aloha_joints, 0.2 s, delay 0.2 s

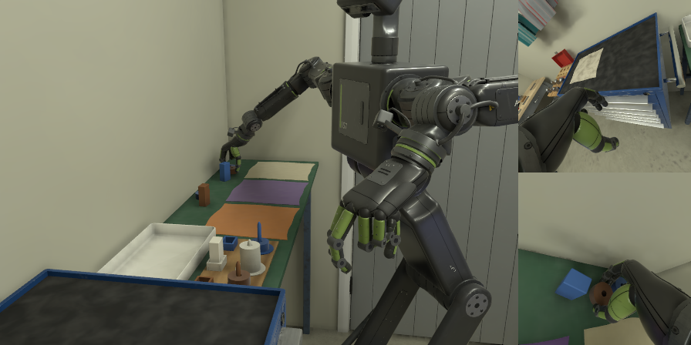R joints 61 103 -101 85 57 -26 67, 273 -713 32, -1 1 -100, 60 -80 -1, 40, tips 16 18 124, 24 73 125, 6 74 125, -9 40 58, -21 40 53. L joints 66 116 -66 116 92 -50 14, 330 527 238, 1 0 -100, -99 -17 -1, 64, tips 15 -7 125, 24 -86 125, 6 -86 125, -10 -40 66, -22 -39 60. Torso joints 478. Base. Camera 620 1065 532, -24 -93 -28, -97 26 -2
[1.145, 2.029, -1.155, 2.018, 1.598, -0.878, 0.248, 0.67, 0.015, -0.007, 0.125, 0.024, -0.086, 0.125, 0.006, -0.086, 0.125, -0.010, -0.040, 0.066, -0.022, -0.039, 0.060, 1.073, 1.796, -1.771, 1.491, 0.995, -0.459, 1.171, 0.42, 0.016, 0.018, 0.124, 0.024, 0.073, 0.125, 0.006, 0.074, 0.125, -0.009, 0.040, 0.058, -0.021, 0.040, 0.053, 0.478, 0.000, 0.000, 0.000]

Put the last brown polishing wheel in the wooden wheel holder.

[1.145, 2.029, -1.157, 2.018, 1.597, -0.876, 0.248, 0.67, 0.015, -0.007, 0.125, 0.024, -0.086, 0.125, 0.006, -0.086, 0.125, -0.010, -0.040, 0.065, -0.021, -0.039, 0.060, 1.139, 1.946, -1.589, 1.679, 1.102, -0.691, 1.005, 0.27, 0.016, 0.031, 0.122, 0.023, 0.067, 0.124, 0.006, 0.067, 0.123, -0.010, 0.042, 0.056, -0.021, 0.041, 0.051, 0.479, 0.000, 0.000, 0.000]
